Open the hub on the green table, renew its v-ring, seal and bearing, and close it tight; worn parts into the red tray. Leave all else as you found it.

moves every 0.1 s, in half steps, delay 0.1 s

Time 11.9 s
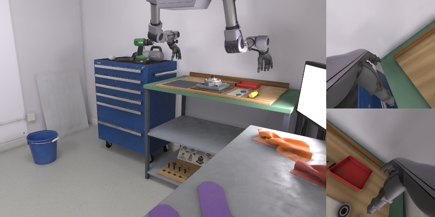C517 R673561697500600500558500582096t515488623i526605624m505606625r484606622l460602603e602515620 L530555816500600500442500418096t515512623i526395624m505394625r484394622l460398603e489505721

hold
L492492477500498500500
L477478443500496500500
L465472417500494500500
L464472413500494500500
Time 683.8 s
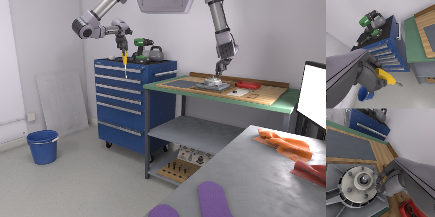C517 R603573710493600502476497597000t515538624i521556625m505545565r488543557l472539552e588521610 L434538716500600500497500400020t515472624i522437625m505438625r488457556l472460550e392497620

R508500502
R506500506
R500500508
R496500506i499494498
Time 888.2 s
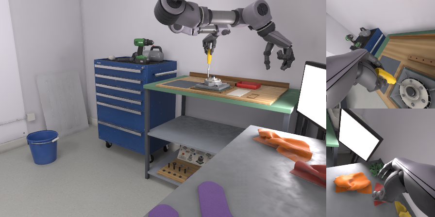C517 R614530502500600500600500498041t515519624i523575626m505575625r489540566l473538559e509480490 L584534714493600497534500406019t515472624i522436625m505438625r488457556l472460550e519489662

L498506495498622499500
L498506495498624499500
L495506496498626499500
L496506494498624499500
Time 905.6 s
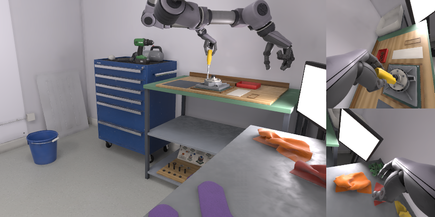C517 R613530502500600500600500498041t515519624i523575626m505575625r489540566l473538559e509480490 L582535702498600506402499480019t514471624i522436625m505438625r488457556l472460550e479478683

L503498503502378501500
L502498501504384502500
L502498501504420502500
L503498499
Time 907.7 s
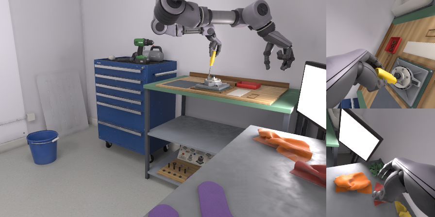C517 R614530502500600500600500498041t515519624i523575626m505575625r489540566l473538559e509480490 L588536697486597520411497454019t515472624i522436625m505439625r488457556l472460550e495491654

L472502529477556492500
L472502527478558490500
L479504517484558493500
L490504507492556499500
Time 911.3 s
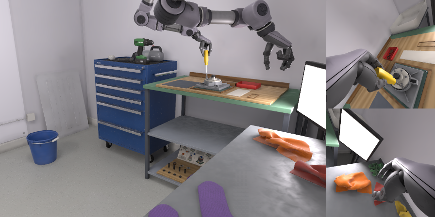C517 R613531502500600500600500498041t515519624i523575626m505575625r489540566l473538559e509480490 L577536702510599508405512470019t514471624i522436625m505438625r488457556l472460550e469478675

L534504502499556522500
L522504501500558515500
L504504500499554506500
L496506500499534502500
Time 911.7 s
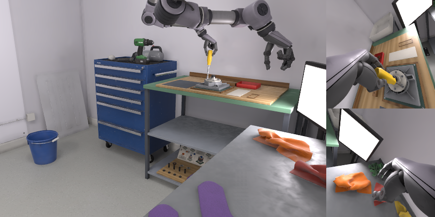C517 R614530502500600500600500498041t515519624i523575626m505575625r489540566l473538559e509480490 L583535702500600508401499511019t514471624i522436625m505438625r488457556l472460550e480476687

L496506500
hold
hold
hold
L496500498
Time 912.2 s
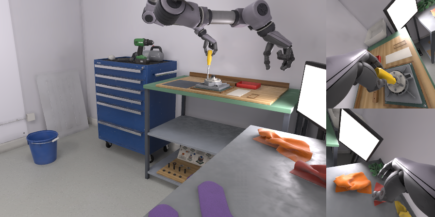C517 R614530502500600500600500498041t515519624i523575626m505575625r489540566l473538559e509480490 L583535702501600508402499521019t514471624i522436625m505438625r488457556l472460550e480473691

L496494498500494500500
L499494502500456500500
L502496501501412498500
L503500499501386498500
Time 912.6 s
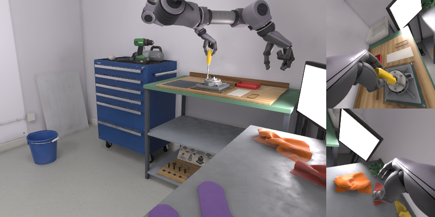C517 R613531503500600500600500498041t515519624i523575626m505575625r489540566l473538559e509480490 L582535702500600508400499509019t514471624i522436625m505438625r488457556l472460550e479475689

L504500502503380499500
L505498504502378501500
L504498502502382501500
L502498501504422502500
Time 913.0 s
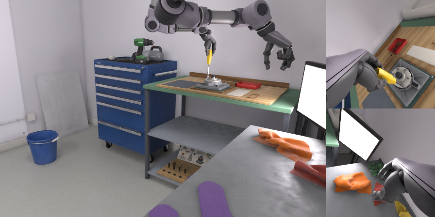C517 R613530502500600500600500498041t515519624i523575626m505575625r489540566l473538559e509480490 L582535703495600504427499431019t514471624i522436625m505438625r488457556l472460550e488488664

L502498501504470502500
L497500501
hold
hold
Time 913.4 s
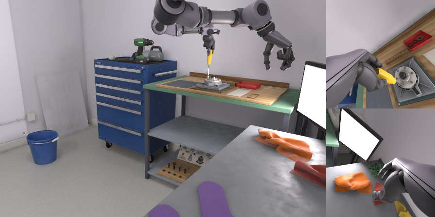C517 R613530502500600500600500498041t515519624i523575626m505575625r489540566l473538559e509480490 L583534703493600504455500411019t514471624i522436625m505438625r488457556l472460550e496491656

hold
L466504511496500480500
L439506519490500465500
L445510515492500474500
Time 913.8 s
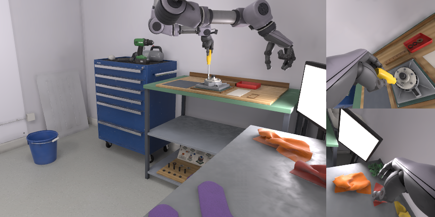C517 R614530502500600500600500498041t515519624i523575626m505575625r489540566l473538559e509480490 L579535704502600502455503411019t514471624i522436625m505438625r488457556l472460550e491490658

L483508503497504488500
L503506497502524495500
L499504497507548499500t507464484
L501504498510560498500
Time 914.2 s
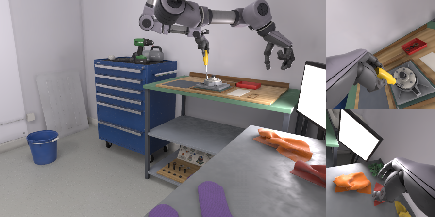C517 R614530502500600500600500498041t515519624i523575626m505575625r489540566l473538559e509480490 L575536705511599500445506417019t514471624i522436625m505438625r488457556l472460550e477485665

L502504496511562496500
L501504498511562496500
L503504497510562498500
L514502493510560507500
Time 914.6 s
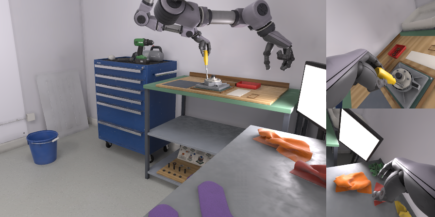C517 R613530502500600500600500498041t515519624i523575626m505575625r489540566l473538559e509480490 L576536704514599502414513450019t515471624i522436625m505439625r488457556l472460550e470478675

L527502488511558516500
L536502488511556520500
L532504488509556519500
L519504491505558513500
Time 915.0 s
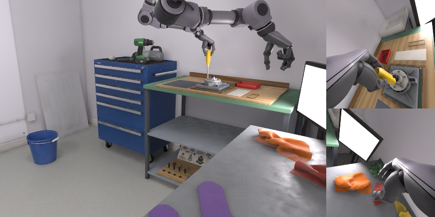C517 R614530502500600500600500498041t515519624i523575626m505575625r489540566l473538559e509480490 L581535703504600507401505491019t515471624i522436625m505439625r488457556l472460550e474476683

L503504497502554505500
L496506500499536502500
L496506500
hold
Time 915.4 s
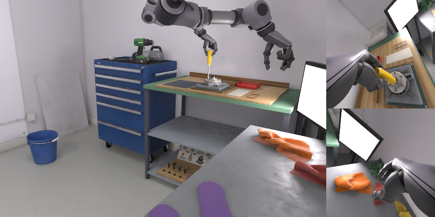C517 R614530502500600500600500498041t515519624i523575626m505575625r489540566l473538559e509480490 L583535702503600507402501522019t516471624i522436625m505439625r488457556l472460550e480473691

hold
hold
L496500500
L496494500500494500500
L500494500500458500500
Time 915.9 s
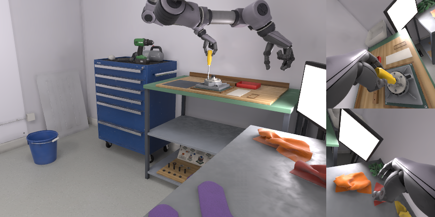C517 R614530502500600500600500498041t515519624i523575626m505575625r489540566l473538559e509480490 L582535702502600507402501522019t516472624i522436625m505439625r488457556l472460550e479472692

L504496500500420500500
L503498499500398500500
L503498503502396501500
L503500503502396501500
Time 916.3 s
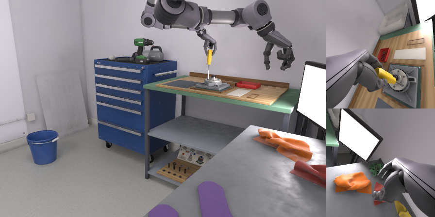C517 R613530502500600500600500498041t515519624i523575626m505575625r489540566l473538559e509480490 L582535702499600507403501474019t516472624i522436625m505439625r488457556l472460550e480481678

L504500502503396499500
L501500503502396501500
L502498501502402501500t504464484
L503498499504438502500
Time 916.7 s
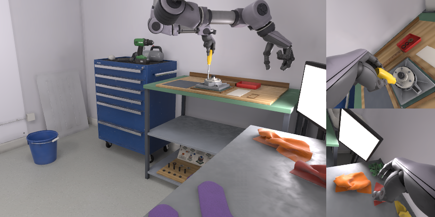C517 R613530502500600500600500498041t515519624i523575626m505575625r489540566l473538559e509480490 L582535703495600503448500415019t516471624i522436625m505439625r488457556l472460550e493490658

hold
L499500502
hold
hold
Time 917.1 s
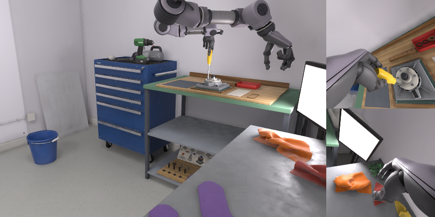C517 R613530502500600500600500498041t515519624i523575626m505575625r489540566l473538559e509480490 L583535703493600503473501404019t514471624i522436625m505438625r488457556l472460550e501492653

hold
L467502516492500483500
L440506530485500469500
L446508524487500475500
L482508505494502489500
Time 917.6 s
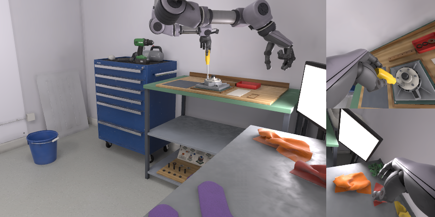C517 R613530502500600500600500498041t515519624i523575626m505575625r489540566l473538559e509480490 L577535706504600499473500404019t514471624i522436625m505438625r488457556l472460550e489489660

L504506495502512496500
L503504499504524500500
L501504498505532498500
L504504495503534497500
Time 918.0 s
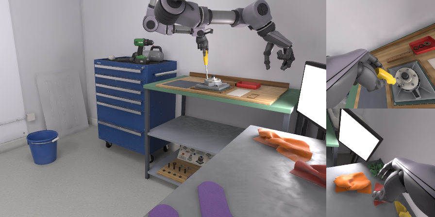C517 R613530502500600500600500498041t515519624i523575626m505575625r489540566l473538559e509480490 L575536706509600497465500407019t514471624i522436625m505438625r488457556l472460550e482487664

L502504496505534498500
L502504496505530498500
L502504496503518499500t507464484
L501504498501508498500
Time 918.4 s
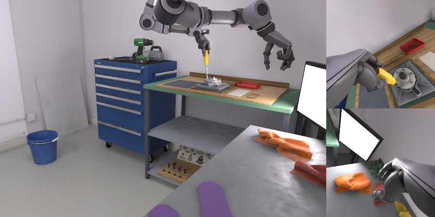C517 R613531502500600500600500498041t515519624i523575626m505575625r489540566l473538559e509480490 L576536706510599499444505417019t514471624i522436625m505438625r488457556l472460550e477484668

hold
hold
L499506497503528499500
L499506497508552497500
